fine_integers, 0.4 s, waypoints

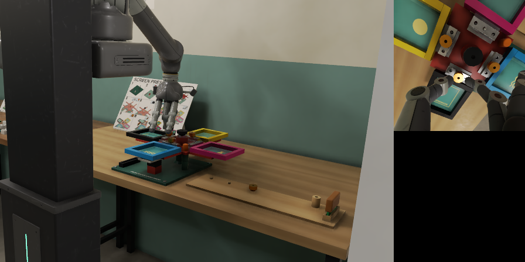R 533 172 941, 0 -1 -100, -90 -43 0, 24, tips 0 -25 176, 30 125 157, 0 23 178, -30 124 158. Base. Camera -595 -775 1267, 79 57 -22, 59 -80 5
53319,17234,94125,26547,-16734,68,2444,0,-2509,17609,3034,12491,15684,0,2264,17799,-3034,12371,15794,0,0,0

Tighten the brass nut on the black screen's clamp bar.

53510,17177,94129,31253,-3377,6,2459,0,-2516,17605,3034,12452,15636,0,2305,17795,-3034,12464,15668,-1,0,4
